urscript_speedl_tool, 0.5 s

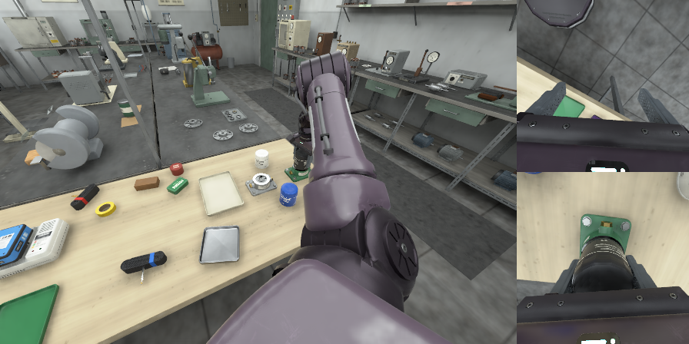R 199 518 668, 0 100 0, -60 0 80, 67. L -463 315 -195, 0 100 0, -59 0 -81, 110. Base. Head -54 41. Camera 593, 0 66 75, 100 0 0

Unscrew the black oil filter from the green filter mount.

speedl(in_tool([0.001, 0.000, -0.002, 0.00, 0.00, 0.00]), a=5) # right
rq_move(68) # right
speedl(in_tool([0.000, 0.002, 0.001, 0.00, 0.00, 0.00]), a=5) # left
rq_move(0) # left
set_base([0.000, 0.000, 0.002])
set_head([0.00, 0.00])
